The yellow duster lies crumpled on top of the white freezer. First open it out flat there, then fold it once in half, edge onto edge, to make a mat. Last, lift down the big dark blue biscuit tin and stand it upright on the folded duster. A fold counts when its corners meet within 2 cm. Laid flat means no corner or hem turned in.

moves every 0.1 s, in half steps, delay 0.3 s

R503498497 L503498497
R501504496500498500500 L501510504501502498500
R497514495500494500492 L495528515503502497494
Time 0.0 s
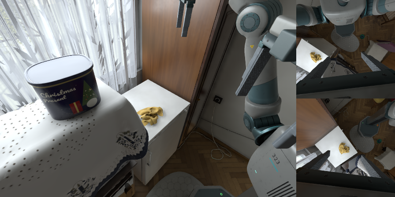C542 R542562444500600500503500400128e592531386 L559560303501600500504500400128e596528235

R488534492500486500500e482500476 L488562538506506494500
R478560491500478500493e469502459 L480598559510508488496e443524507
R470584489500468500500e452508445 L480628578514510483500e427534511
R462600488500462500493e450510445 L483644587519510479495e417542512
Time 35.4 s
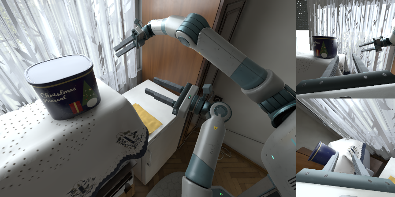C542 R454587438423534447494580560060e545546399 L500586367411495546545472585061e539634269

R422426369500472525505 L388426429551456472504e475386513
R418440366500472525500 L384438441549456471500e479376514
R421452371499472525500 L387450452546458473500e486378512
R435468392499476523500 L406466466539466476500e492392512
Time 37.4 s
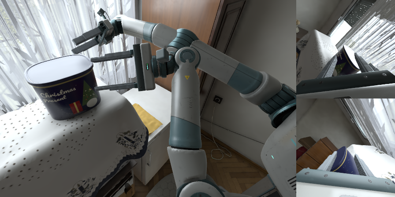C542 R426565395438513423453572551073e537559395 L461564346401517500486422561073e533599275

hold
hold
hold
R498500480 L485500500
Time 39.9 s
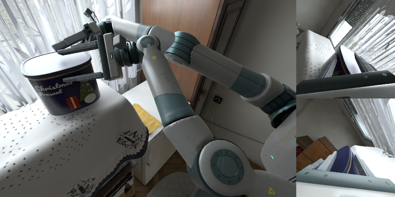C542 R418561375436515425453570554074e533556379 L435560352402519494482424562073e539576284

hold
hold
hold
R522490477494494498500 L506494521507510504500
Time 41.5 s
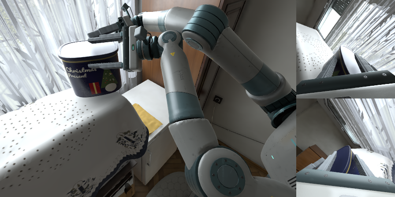C542 R447559401417515447471571565073e545532363 L455559372405520523500424565073e537578280

R616492565492520500500 L587492605506544502500e504500508
R616494565492520500500 L588494607506546502500e505488506
R617492568492522500500e534466525 L589494610506546502500e506488508
R618494566492522500500e554450534 L591496610506548502500
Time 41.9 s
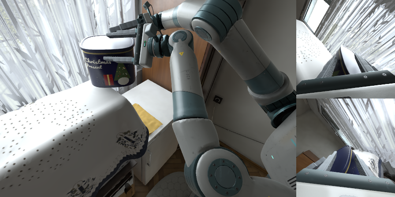C542 R465559415409515460482571568073e550526362 L466558386411519540513425565073e537579281

R618494564492522500500e560446537 L591498612506550502500
R616502564492522500500e553456539 L593502613506552502500e509502519
R614514563490522499500e538472539 L593512613506552502500e509500519
R599542552492520500500e517492545 L585540604506548500500
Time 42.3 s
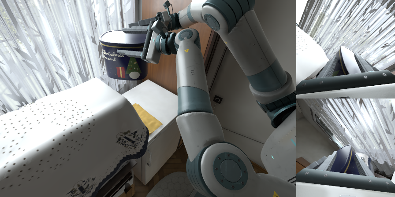C542 R484558429404515476494572569073e558518366 L478558400421519558527425561073e538576282

R582572540491516501500e511500558 L573572590506542500500
R554602521493510502500e507508571 L557604566505532497500
R527622506493504502500e492524579 L542624547504524499500
R510634495e487534588 L533636529
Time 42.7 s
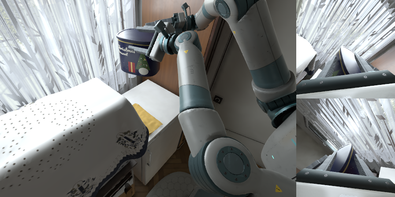C542 R502564441402515490505574568073e563515372 L488564414435519574540425554073e539577283

R502638486e486542598 L527640521507512498500
R497640482e480556598 L524640516
R497640482e466574594 L525640514
R495640482e456590589 L525640514
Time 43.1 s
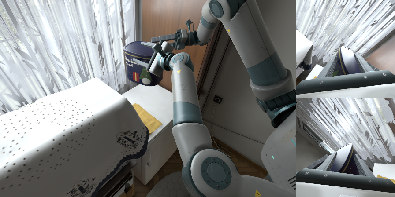C542 R506585444401515495508574567073e562518384 L490584418440519578544426551073e537592283

R495640484e456598589 L525642514
R495640484e479592602 L522642515
R495640484e486594605 L524640516
R497634482e487602596 L524634516
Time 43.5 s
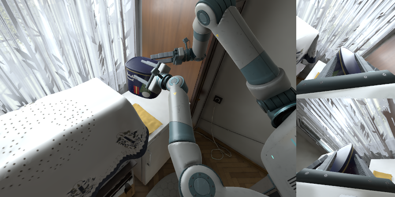C542 R506607444401516495508574567073e556530397 L490607418441518578544426551073e537610281

R497626484e478604577 L525626514
R495610482e478602562 L525610514
R493594481 L521594513
R493576481 L521574513
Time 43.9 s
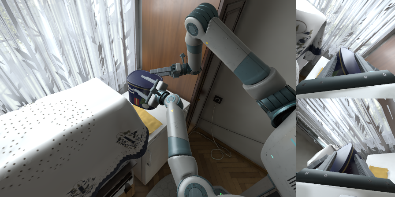C542 R506630444401516495508574567073e554544412 L491630419441518578544426551073e540626281

R495560484 L523560513
R495538484 L525538514
hold
L522502515
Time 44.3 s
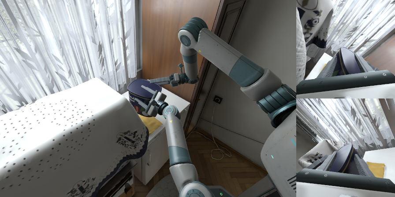C542 R506644444401516495508574567073e551557418 L491644418441519579544426550073e544636281

hold
hold
hold
R492498485 L521494515
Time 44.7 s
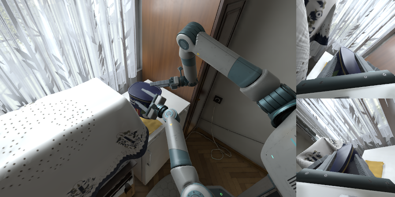C542 R507647444401516495508574567073e550559419 L491648418441519579544426551073e545639281

R492508485e501520504 L521504515e505512510
R492524485e501536504 L521520515e503528509
R492542485e500554506 L521538515e505548510
R492558485e500570508 L521554515e509562511
R492560485e500572508 L521556515e509564511
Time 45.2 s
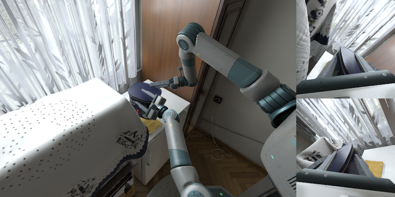C542 R507649444401516495508574567073e550561419 L491650418441519579544426551073e545640281

R493558483e498572506 L521556515e509564511
R493550483e499566504 L522548515e507560511
R493548483e499564504 L522546515e507560511
R493546483e501560503 L522544515e505558510
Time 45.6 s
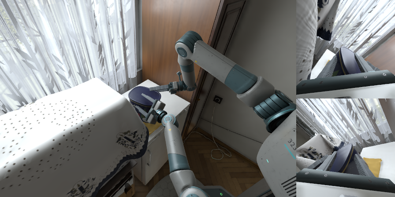C542 R506660444401516494508574567073e550571420 L491660418441519579544426551073e545649281

R492548485e501562503 L521546515e505560510
R492544485e502560501 L521542515e503556509
R492534485e501550498 L521530515e503548509
Re500532500
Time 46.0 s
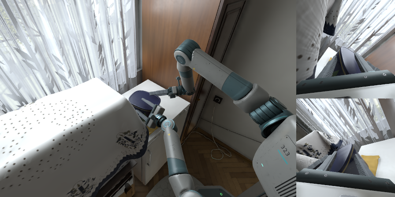C542 R506669444401516495508574567073e550580420 L491669418441519579544426551073e545659281

hold
R493496483 L521492515
hold
hold
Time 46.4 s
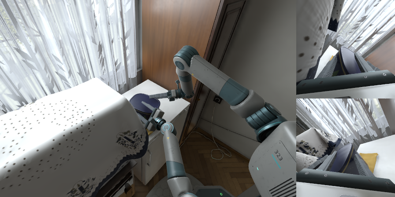C542 R506674444401516494508574567073e550585419 L491674418441519579544426551073e545664281

hold
hold
hold
hold
hold
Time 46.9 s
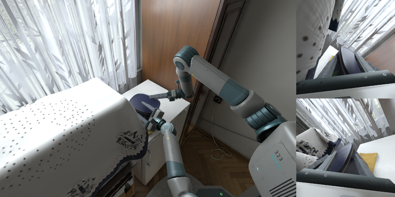C542 R506674444401516495508574567073e550586419 L491674418441519579544426551073e545664281

R493496483 L522494515
R493500483 L522498515
R492508485 L521504515
R492514485 L521510515
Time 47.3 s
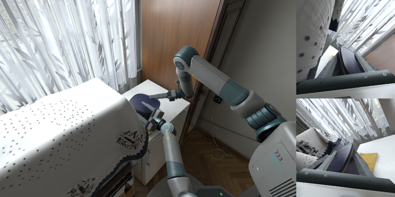C542 R506674444401516495508574567073e550586419 L491674418441519579544426551073e545664281

R492518485 L521514515
R494518486 L521516515
R495512490 L518510510
R499504496 L516500503
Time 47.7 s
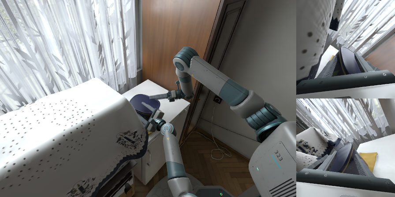C542 R506675444401516494508574567073e550587420 L491676418441519579544426551073e546665281

R505496504 L513494492
R513490510 L514492481
R531480516e520498523 L526488470
R549468517e541478536 L540488458
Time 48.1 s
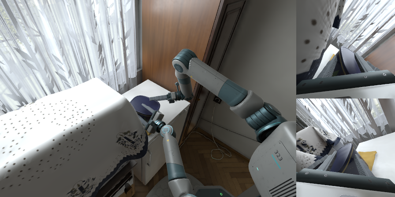C542 R507679444401516494508574566072e550591421 L491679418442518579544425550072e546668280

R567454515e565454547 L567482452
R579444510e584436553 L588480448
R586438508e598428554 L599476445
R589438505e606426550 L603476444
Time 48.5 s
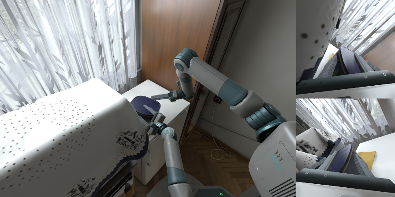C542 R510676446401515492506575565071e553589424 L494678415444517581544424548071e545670276

R587436504e610428545 L605478445
R583440503e606432535 L600480447
R560456502e578454524 L575484461
R536476499e544476514
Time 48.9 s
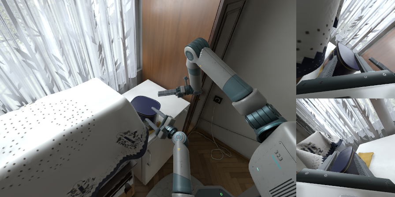C542 R523667448401514492506576565071e567578432 L509675407444517581545424547071e545674267

hold
R503496499
hold
hold
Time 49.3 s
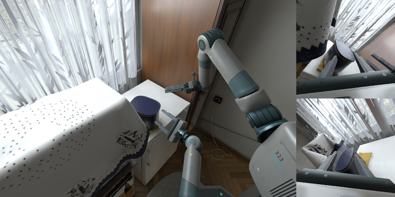C542 R534660449401514492505576565071e581569437 L522672400444517581545424547071e546678263

hold
hold
R500496500 L505496497
hold
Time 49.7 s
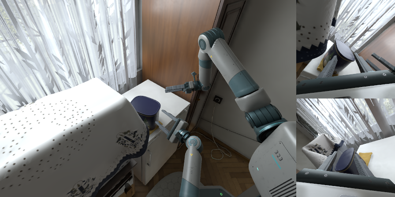C542 R533660449401514491505576565071e582569437 L522672400444517581544424547071e546678263

hold
L503498499
hold
hold
